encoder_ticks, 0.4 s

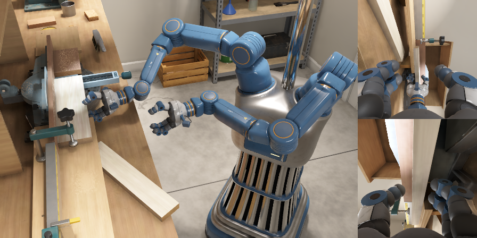R joints -83 -69 -115 102 150 45 -54, 480 -639 921, 83 -56 -5, -4 3 -100, 42, tips 0 -33 116, 15 32 117, -15 32 117. L joints -2 114 68 96 164 68 -94, 441 -359 945, 78 -63 -7, 6 -4 100, 60, tips 0 42 116, 15 -40 118, -15 -40 118. Torso joints 150. Camera 1312 221 1808, -67 -37 -64, -48 88 0
1101,1268,739,3203,3759,2559,1438,42,0,-33,116,15,32,117,-15,32,117,2020,3342,2825,3141,3914,2819,980,60,0,42,116,15,-40,118,-15,-40,118,150

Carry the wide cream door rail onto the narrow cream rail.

1089,1256,747,3100,3634,2427,1552,7,0,-21,114,15,21,116,-15,21,116,2018,3339,2828,3142,3919,2820,978,60,0,43,116,15,-40,118,-15,-40,118,147
